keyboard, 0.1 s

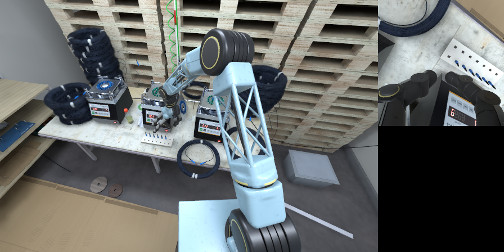R -114 788 684, -1 100 -2, -95 -1 -32, 12, tips 0 -19 176, 30 124 157, 0 17 178, -30 125 157. Base. Head -2 50. Camera 989, 0 76 65, 100 0 0

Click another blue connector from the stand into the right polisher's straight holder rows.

> a12 f19 w2
